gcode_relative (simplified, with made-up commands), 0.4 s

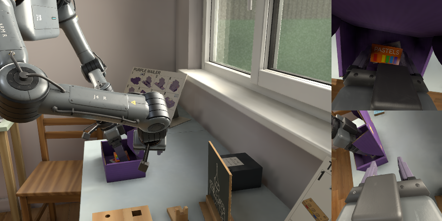R 416 -136 128, -8 76 -64, 100 5 -7, 60. L 311 -1 50, 33 8 -94, 24 -97 0, 84. Base. Camera 453 -1025 525, 2 96 -29, 100 -2 -1

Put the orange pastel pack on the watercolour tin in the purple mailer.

T2 G91 G1 X0.4 Y-0.3 Z-12.6 A0.1 B-0.1 C0.1 S94.0
